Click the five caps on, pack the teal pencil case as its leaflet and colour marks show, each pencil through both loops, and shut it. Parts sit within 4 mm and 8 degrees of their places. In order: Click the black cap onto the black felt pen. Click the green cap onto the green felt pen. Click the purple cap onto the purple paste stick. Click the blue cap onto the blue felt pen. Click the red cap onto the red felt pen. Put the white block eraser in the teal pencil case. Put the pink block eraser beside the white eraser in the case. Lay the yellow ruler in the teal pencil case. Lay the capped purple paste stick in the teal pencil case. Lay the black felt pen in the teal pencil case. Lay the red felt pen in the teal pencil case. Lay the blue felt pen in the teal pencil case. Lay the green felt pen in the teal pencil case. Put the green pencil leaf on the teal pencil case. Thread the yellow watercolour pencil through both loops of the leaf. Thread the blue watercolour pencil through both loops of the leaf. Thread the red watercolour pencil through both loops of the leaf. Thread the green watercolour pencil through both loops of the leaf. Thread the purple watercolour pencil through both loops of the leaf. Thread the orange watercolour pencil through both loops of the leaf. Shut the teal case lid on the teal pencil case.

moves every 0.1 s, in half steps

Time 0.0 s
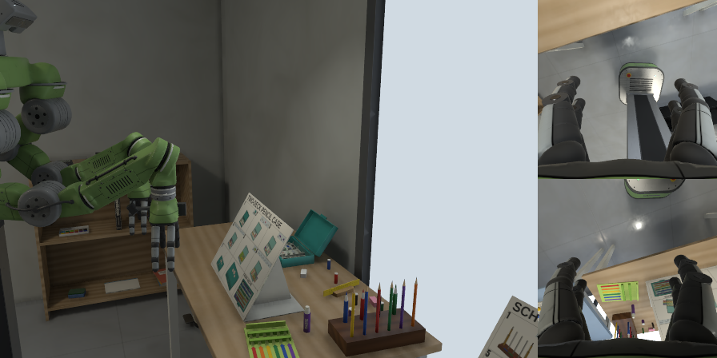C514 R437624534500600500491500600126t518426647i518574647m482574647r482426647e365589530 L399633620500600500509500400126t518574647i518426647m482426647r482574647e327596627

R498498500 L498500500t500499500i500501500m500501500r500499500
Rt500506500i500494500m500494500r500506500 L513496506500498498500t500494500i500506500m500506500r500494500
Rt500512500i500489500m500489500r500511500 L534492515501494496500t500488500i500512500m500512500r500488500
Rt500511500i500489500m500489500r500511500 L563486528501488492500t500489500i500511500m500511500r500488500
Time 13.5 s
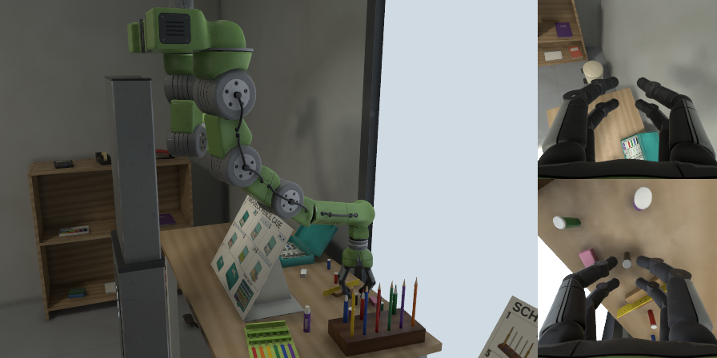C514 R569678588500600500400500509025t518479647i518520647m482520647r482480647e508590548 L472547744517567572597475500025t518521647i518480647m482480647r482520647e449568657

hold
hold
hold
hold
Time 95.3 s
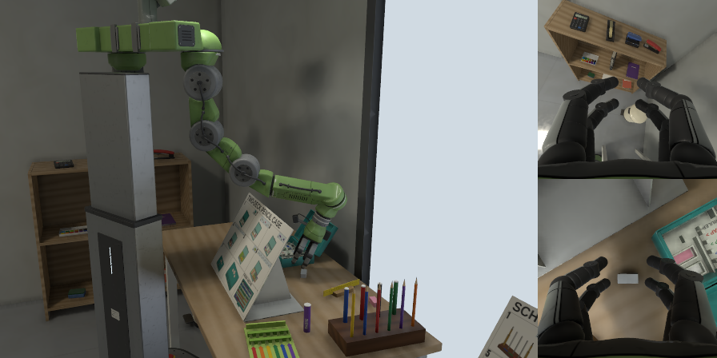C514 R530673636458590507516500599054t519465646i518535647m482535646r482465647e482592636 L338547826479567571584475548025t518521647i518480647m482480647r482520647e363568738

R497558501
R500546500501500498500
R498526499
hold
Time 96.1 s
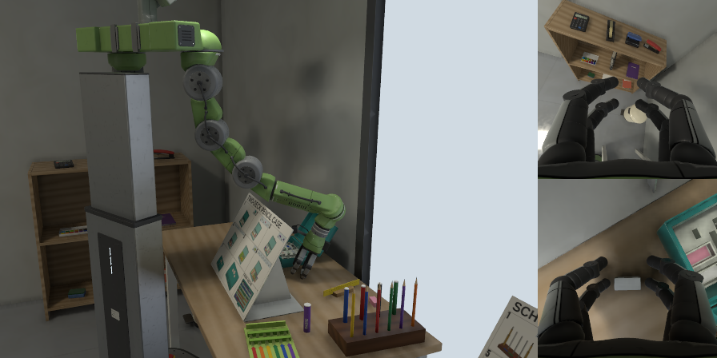C514 R530681636458591507516500599054t519465646i518535647m482535646r482465647e485594636 L338547826479567571584475548025t518521647i518480647m482480647r482520647e363568738

hold
hold
Rt500504500i500496500m500494500r500507500
hold
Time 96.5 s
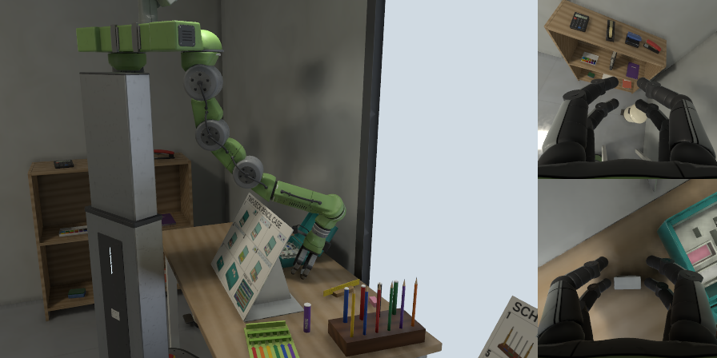C514 R530681636458591507516500599050t519467646i518533647m482532647r482468647e485594636 L339547826479567571584475548025t518521647i518480647m482480647r482520647e363568738

Rt500503500r500507500
Rm500494500r500506500
Rm500494500r500506500
Rr500506499
Rm500494500r500508499
Rr500509498
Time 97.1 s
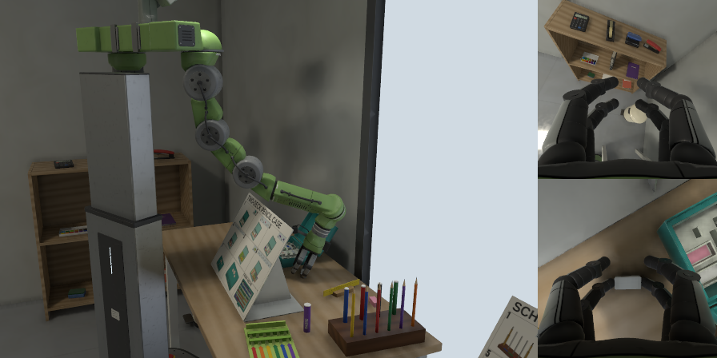C514 R530681636458591507516500599046t519469646i518531647m482528647r482473647e485594636 L338547826479567571584475548025t518521647i518480647m482480647r482520647e363568738

hold
Rr500509498
Rm500493499
hold
R498496499
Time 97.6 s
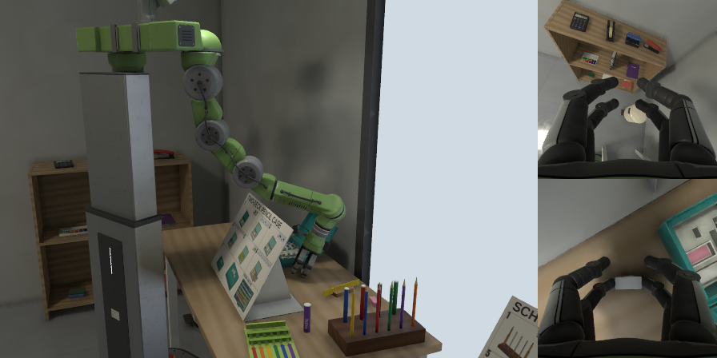C514 R530681636458591507516500599046t519469646i518531647m482528648r482474647e485594636 L338547826479567571584475548025t518521647i518480647m482480647r482520647e363568738

R497474501
R499448504500496500500
R506422523497488501500
R511408545494480501500
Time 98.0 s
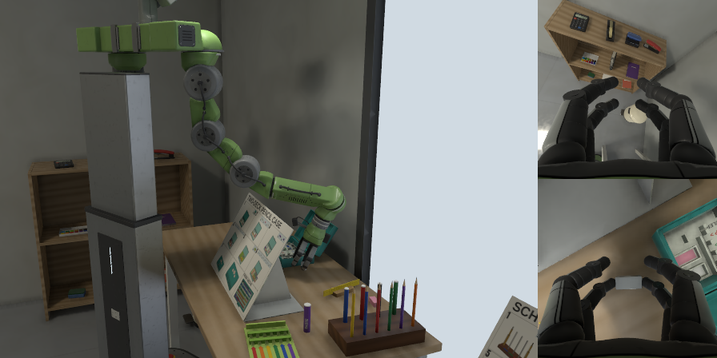C514 R530672638458591505512500599046t519469646i518531647m482529648r482475647e482593637 L339547825479567571584475548025t518521647i518480647m482480647r482520647e363568738

R512406565492474502500
R511418577492470502500
R506456588492466502500
R501498592492464502500
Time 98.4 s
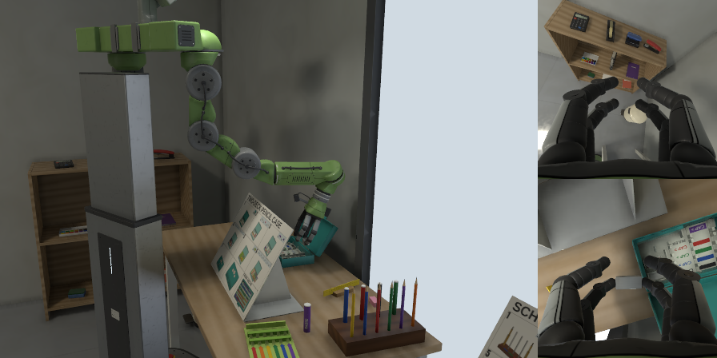C514 R532656653459591491492506599046t519469646i518531647m482529648r482475647e483588644 L338547826479567571584475548025t518521647i518480647m482480647r482520647e363568738

R495540588492466502500
R494560575493470500500
R492560555497478498500
R494542534499486497500
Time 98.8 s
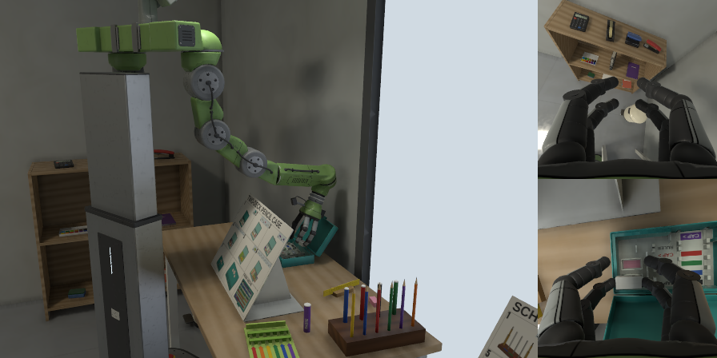C514 R531666668462589477471512595046t519469646i518531647m482529648r482475647e487589654 L339547826479567571584476548025t518521647i518480647m482480647r482520647e363568738

R496522514
R498506503501498498500
hold
R499498497501500498500
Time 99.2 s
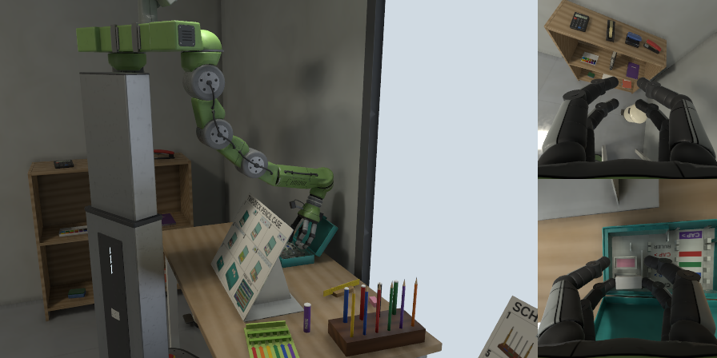C514 R531669670463590476468512594046t519469646i518531647m482529648r482475647e487590655 L338547826479567571584475548025t518521647i518480647m482480647r482520647e363568738

hold
hold
R500500500
hold
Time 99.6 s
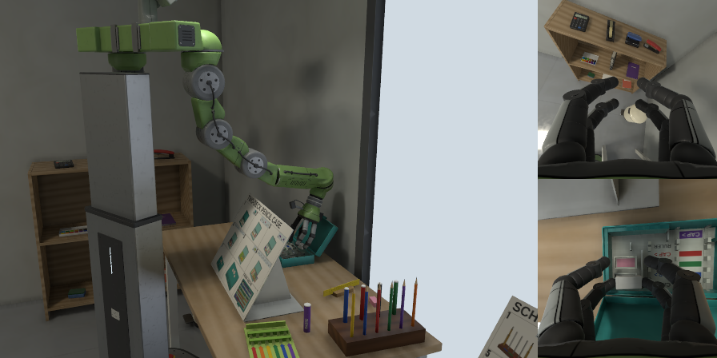C514 R531669670464590476468512594046t519469646i518531647m482529648r482475647e486590655 L338547826479567571584475548025t518521647i518480647m482480647r482520647e363568738

hold
hold
R501516498498502499500
R503534502498504499500
R503538502498504499500
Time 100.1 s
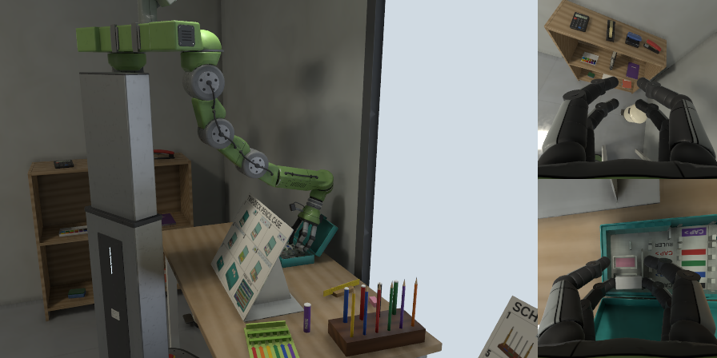C514 R531673670463590476469513594046t519469646i518531647m482529648r482475647e488590656 L338547826479567571584475548025t518521647i518480647m482480647r482520647e363568738

R503530502
R501516498501502498500
hold
hold
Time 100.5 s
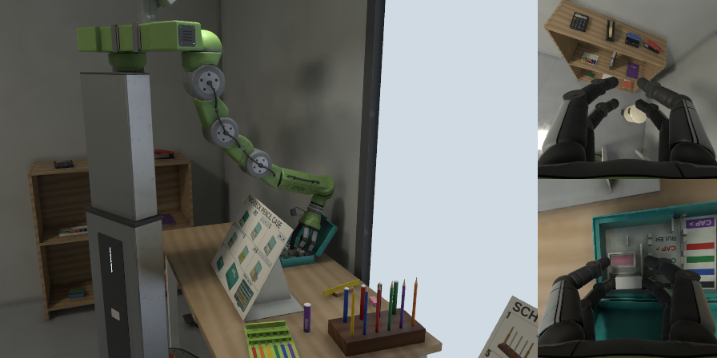C514 R532677671463590476471514595046t519469646i518531647m482529648r482475647e490590656 L339547826479567571584475548025t518521647i518480647m482480647r482520647e363568738

hold
Rm500502500r500494500
Rm500504500
Rm500505500r500494500
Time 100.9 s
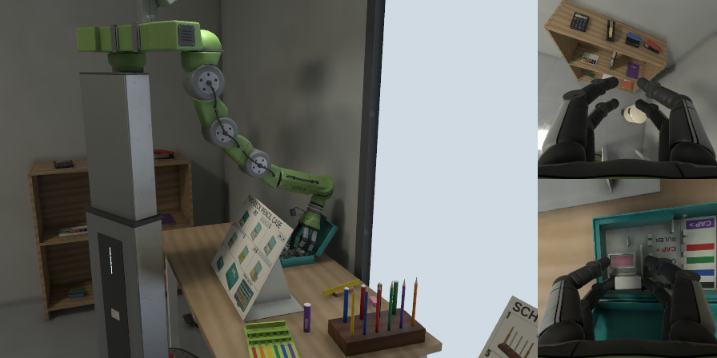C514 R532677671464590476471513595046t519469646i518531647m482530648r482471647e490590656 L338547826479567571584475548025t518521647i518480647m482480647r482520647e363568738

R498500499m500503500r500496500
Rm500500499r500499499
Rm500498499
Rm500498499r500501500
hold
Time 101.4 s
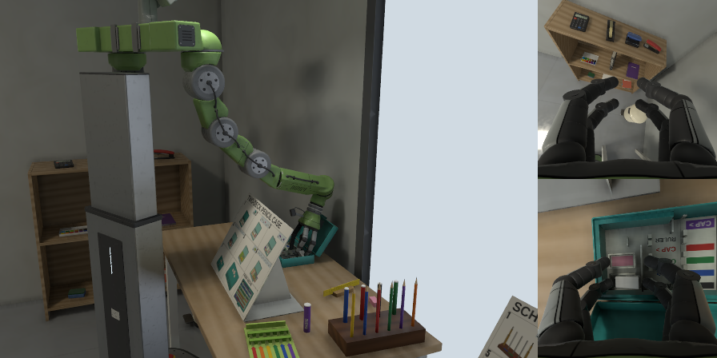C514 R532677671464590476471513595046t519469646i518531647m482531647r482469647e490590656 L338547826479567571584475548025t518521647i518480647m482480647r482520647e363568738

hold
R500498500494500498500
R499496502488500497500
R499496502486500496500
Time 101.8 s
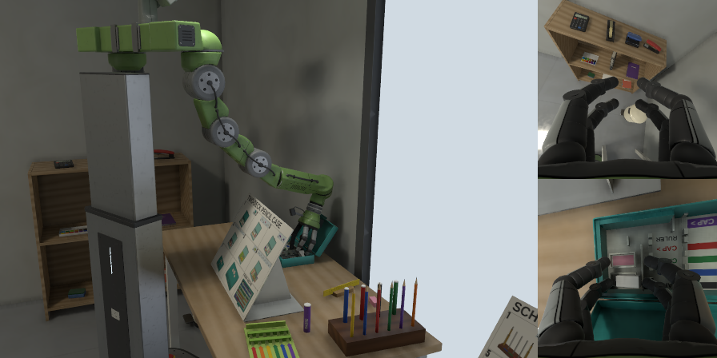C514 R532677671465589471471519594046t519469646i518531647m482531647r482469647e490590657 L338547826479567571584475548025t518521647i518480647m482480647r482520647e363568738

R497498501488500497500
R498498499491500496500
R499498497
R500496493497500498500
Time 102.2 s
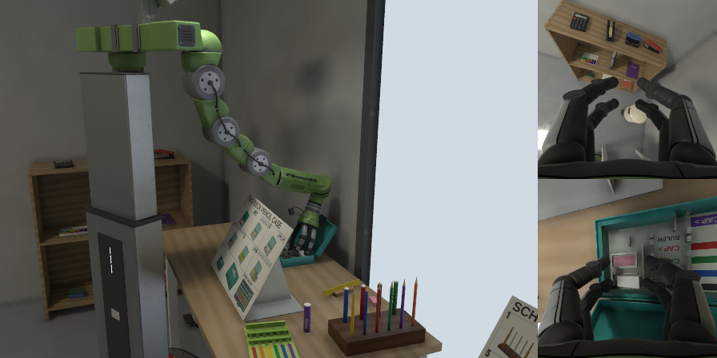C514 R532676671467588467472525593046t519469646i518531647m482531647r482469647e490590659 L338547826479567571584475548025t518521647i518480647m482480647r482520647e363568738

hold
R500496493497500501500
R501496491497500501500
R502496489m500498499
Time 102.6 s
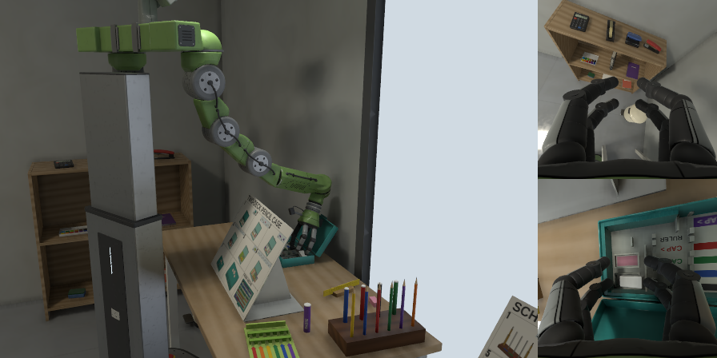C514 R532676670467588465472526592046t519469646i518531647m482533647r482469647e490589659 L338547826479567571584475548025t518521647i518480647m482480647r482520647e363568738

R502496489498500499500m500497499
R502496489497500498500m500496499
R501496491
R501498491m500499500
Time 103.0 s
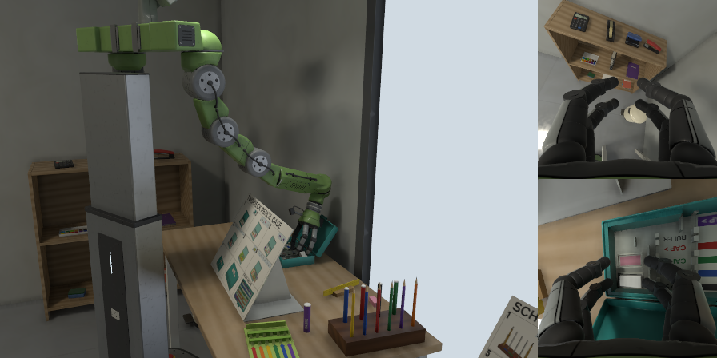C514 R533675668468587464472528592046t519469646i518531647m482530646r482469647e490590659 L338547826479567571584475548025t518521647i518480647m482480647r482520647e363568738

R501498491m500501500
R502500494
R499498497
R498492503
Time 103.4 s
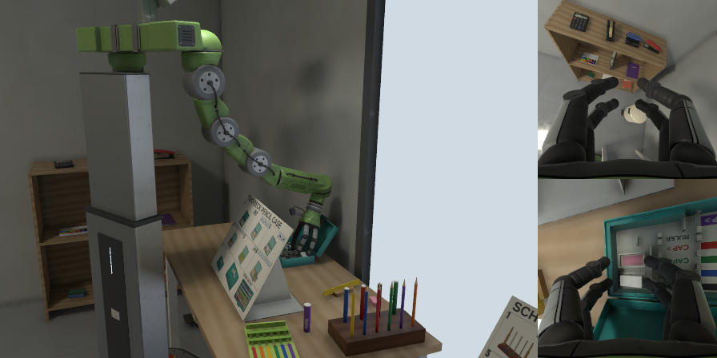C514 R533675667467587463472528592046t519469646i518531647m482531646r482469647e490590658 L338547826479567571584475548025t518521647i518480647m482480647r482520647e363568738

R496486509
R496488509
hold
hold
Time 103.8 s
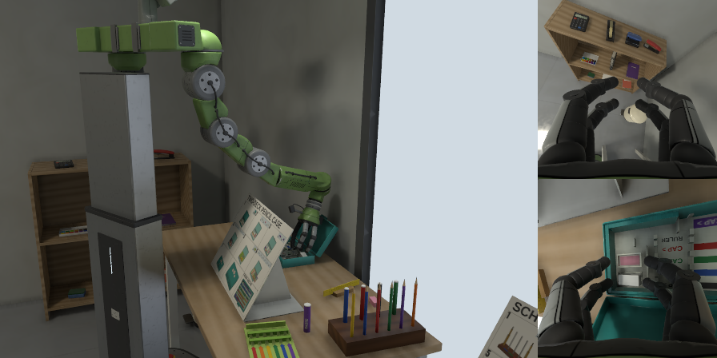C514 R532673669468587463472528592046t519469646i518531647m482531646r482469647e489590659 L338547826479567571584475548025t518521647i518480647m482480647r482520647e363568738

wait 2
R498500496498500499500
R495502497
R497508498496500499500
R499510497
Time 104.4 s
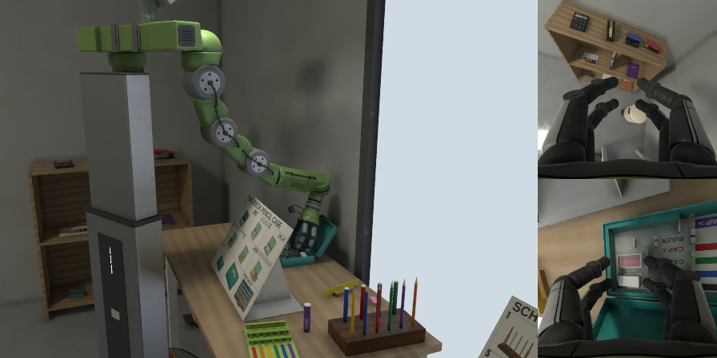C514 R532674669468587462472530591046t519469646i518531647m482531646r482469647e489590659 L338547826479567571584475548025t518521647i518480647m482480647r482520647e363568738

R501508496
hold
R500498493
R501496491
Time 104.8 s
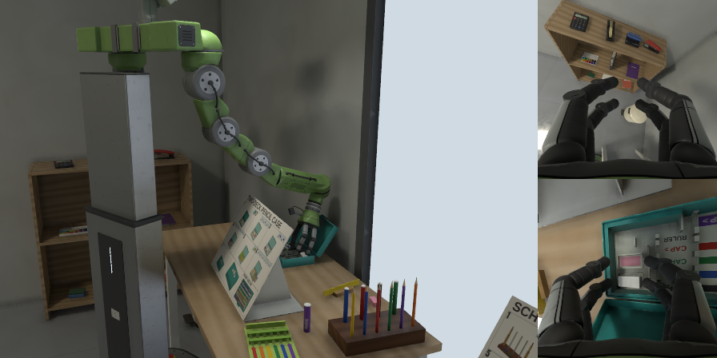C514 R532675668468586461472530591046t519469646i518531647m482531646r482469647e490590659 L339547826479567571584475548025t518521647i518480647m482480647r482520647e363568738

R501496491498500499500
R501496491
R501496491
R501498491
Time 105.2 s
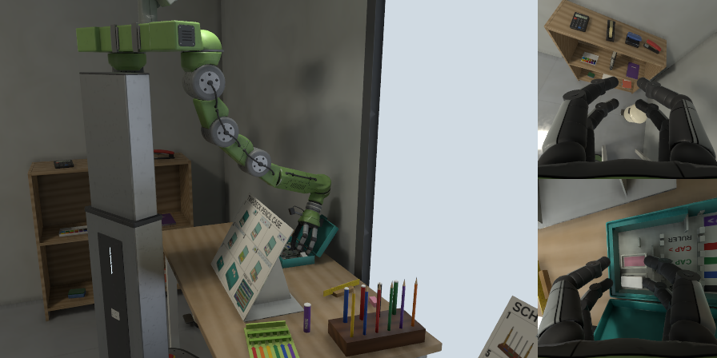C514 R533675666468586461472531591046t519469646i518531647m482531646r482469647e490590659 L338547826479567571584475548025t518521647i518480647m482480647r482520647e363568738

R502500494
R499498497m500500501
R498492503503500499500
R496486509504500501500m500498501
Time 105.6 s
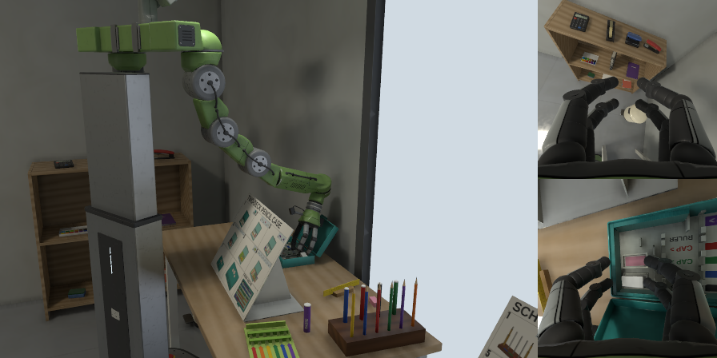C514 R533674666468587461472531591046t519469646i518531647m482532647r482469647e489590658 L338547826479567571584475548025t518521647i518480647m482480647r482520647e363568738

R494488508m500499500
hold
hold
hold
hold
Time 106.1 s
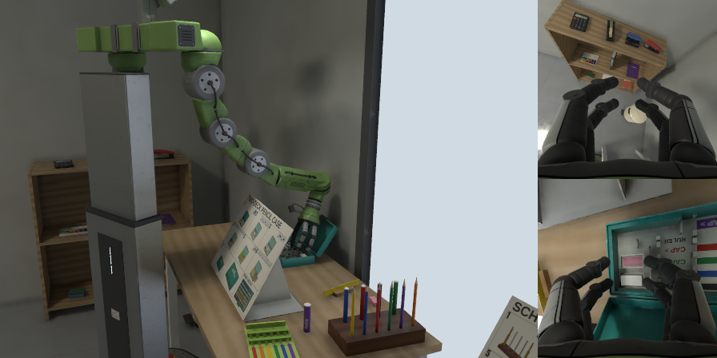C514 R532673668468587462472530591046t519469646i518531647m482531647r482469647e488590658 L338547826479567571584475548025t518521647i518480647m482480647r482520647e363568738

Re505492503
hold
hold
R499500497
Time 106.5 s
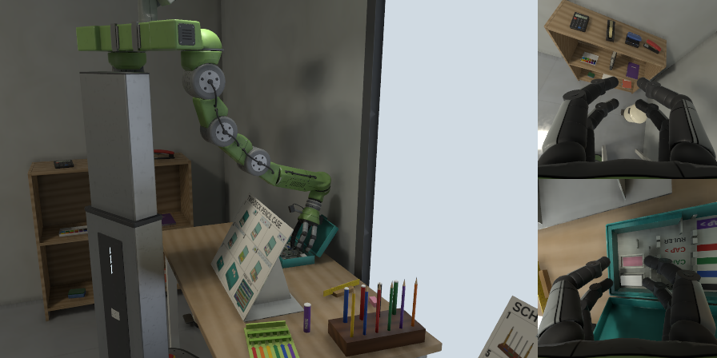C514 R532673668468587462472529591046t519469646i518531647m482531647r482469647e489589659 L338547826479567571584475548025t518521647i518480647m482480647r482520647e363567738

hold
hold
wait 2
R498476499e489514495
R498452499
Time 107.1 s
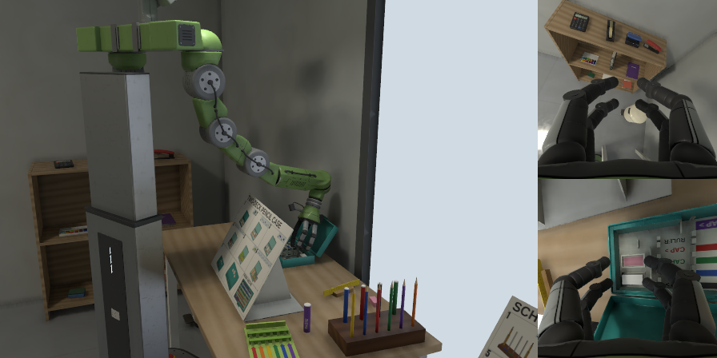C514 R532670668468587462472529591046t519469646i518531647m482531647r482469647e488590658 L339547826479567571584475548025t518521647i518480647m482480647r482520647e363567738

R497424498
R495406497
R492398497
R492396497
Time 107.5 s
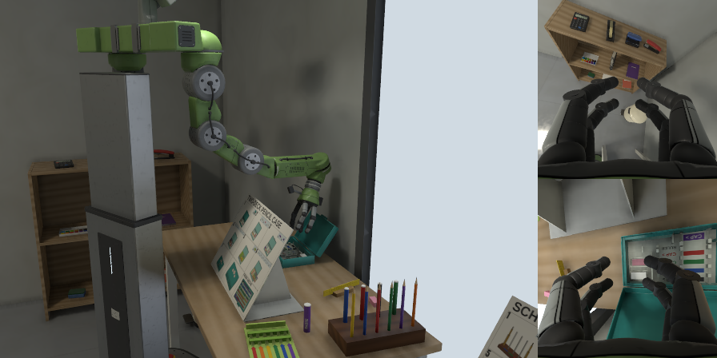C514 R531651667469588463472529592046t519469646i518531647m482531647r482469647e483587656 L338547826479567571584475548025t518521647i518480647m482480647r482520647e363568738

R493394496
R489396495
R473408490500500500500
R456424483501500496500
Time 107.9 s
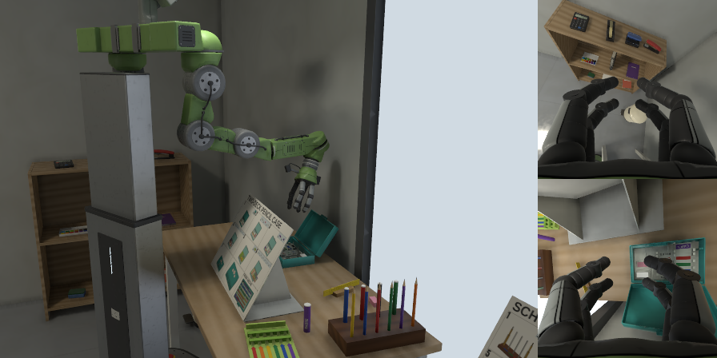C514 R528632666470588463473529592046t519469646i518531647m482531647r482469647e480572654 L339547826479567571584476548025t518521647i518480647m482480647r482520647e363568738

R453448481501500496500
R463470483499500497500
R481488490500500500500
hold
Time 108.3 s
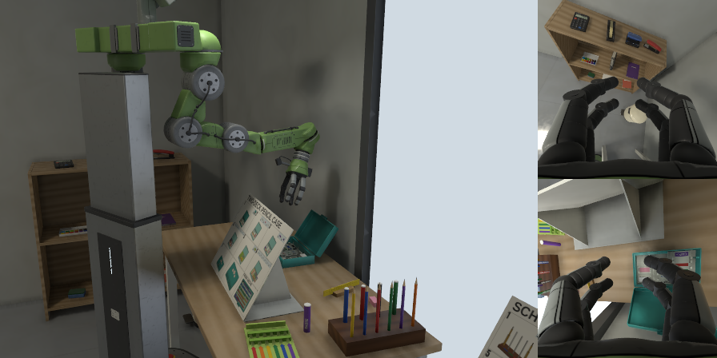C514 R521626664473589464473529592046t519469646i518531647m482531647r482469647e471567650 L338547826479567571584475548025t518521647i518480647m482480647r482520647e363568739

hold
R501500498
B500499500
B497493496
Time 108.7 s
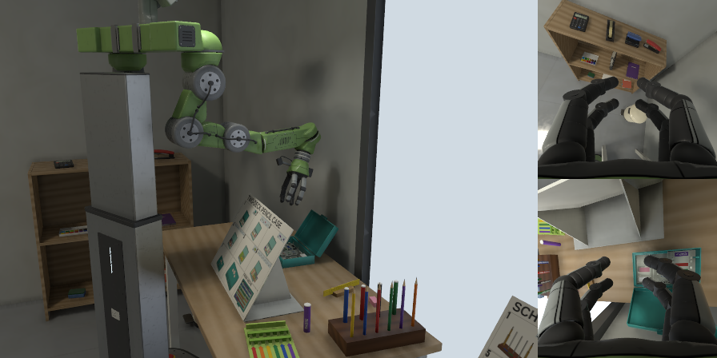C514 R522626664472589464473529592046t519469646i518531647m482531647r482469647e471567650 L339547826479567571584475548025t518521647i518480647m482480647r482520647e363568739

B492481490
B486466484
B482454478
B478446474
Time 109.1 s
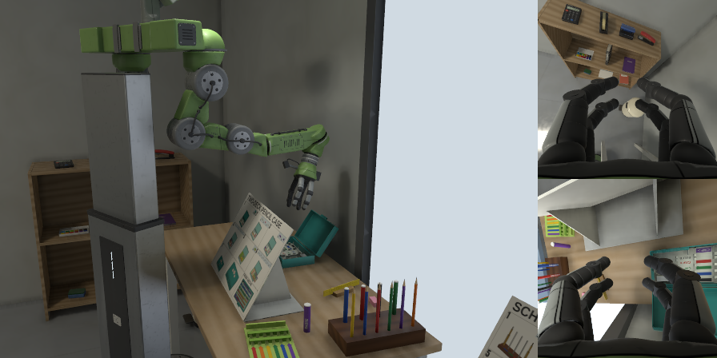C514 R529626645471589465478529593046t519469646i518531647m482531647r482469647e477567636 L354547816483568572587475544025t518521647i518480647m482480647r482520647e373568728

B476442472
B477443472
B479449474
B483458479
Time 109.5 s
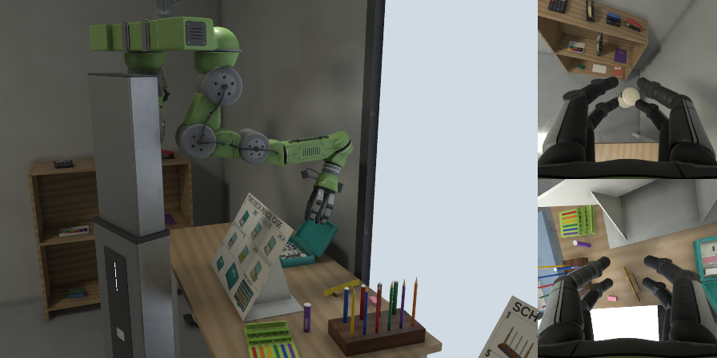C514 R541627611468589468485528595046t519469646i518531647m482531647r482469647e487566608 L379546794488567573590476537025t518521647i518480647m482480647r482520647e390568709

B488470486
B494485493
hold
hold
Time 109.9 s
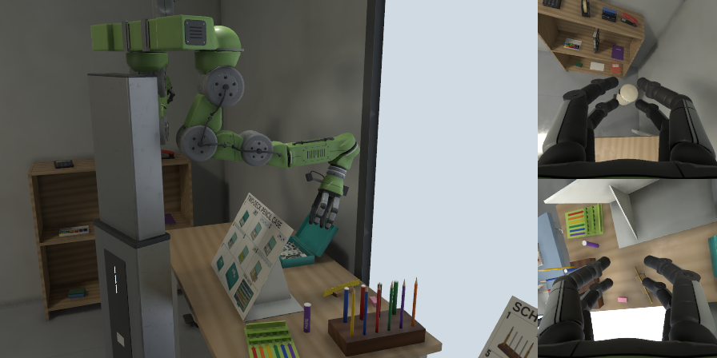C514 R542626604467589468487529595046t519469646i518531647m482531647r482469647e490566598 L384546790490567573590475535025t518521647i518480647m482480647r482520647e395568702

hold
hold
hold
hold
